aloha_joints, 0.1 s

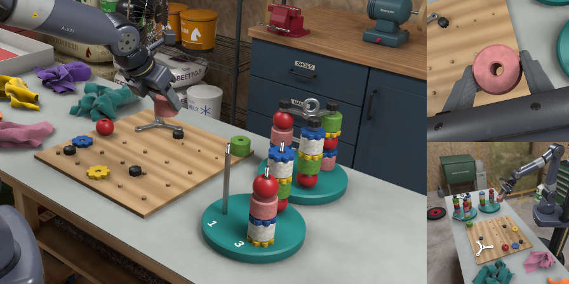R joints -13 10 103 11 31 -16, 505 128 242, 56 23 -80, 38 -93 0, 54. Torso joints 521. Base. Camera 49 -909 719, 43 78 -45, 88 -47 4
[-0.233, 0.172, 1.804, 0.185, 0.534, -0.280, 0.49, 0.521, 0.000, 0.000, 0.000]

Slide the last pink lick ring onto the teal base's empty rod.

[-0.065, 0.198, 1.757, 0.386, 0.614, -0.624, 0.40, 0.521, 0.000, 0.000, 0.000]
